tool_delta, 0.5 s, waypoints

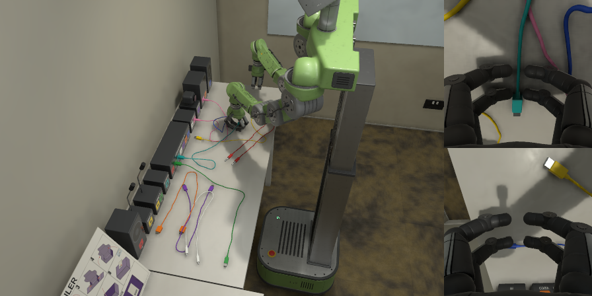R 151 1325 1866, -1 100 0, -23 0 -97, 14, tips 18 -15 130, 18 15 131, -18 15 131, -18 -15 131. L 21 1401 1596, 0 100 0, -86 0 51, 13, tips 18 15 130, 18 -15 130, -18 -14 131, -18 14 131. Base. Camera 2249, -3 70 72, 100 4 0

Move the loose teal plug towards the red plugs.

R501500500500500499499t500500500i500500499m500500500r500499500 L499500501500500500487t500492500i500510500m500504500r500496500 B500500499
